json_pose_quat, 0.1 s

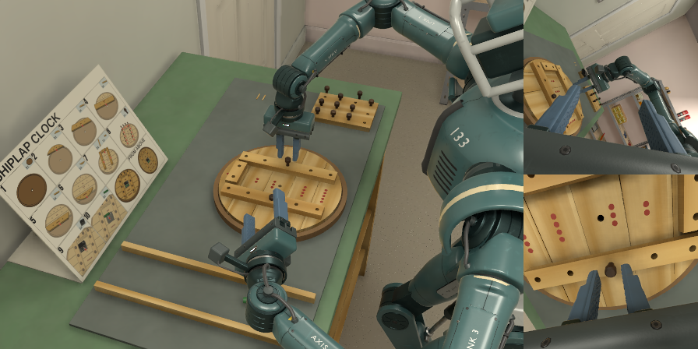R 466 -184 85, 0 0 -100, 100 -8 0, 26. L 434 182 269, 26 -97 0, -62 -16 77, 73. Base. Camera 244 915 1054, 19 -71 -68, -97 -24 -1
{"right": {"position": [0.466, -0.184, 0.085], "rotation": [0.000, 0.735, 0.678, 0.001], "gripper": 0.026}, "left": {"position": [0.434, 0.182, 0.269], "rotation": [0.628, 0.690, -0.153, 0.326], "gripper": 0.073}, "base": [0.000, 0.000, 0.000]}

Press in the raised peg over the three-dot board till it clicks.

{"right": {"position": [0.467, -0.184, 0.086]}}
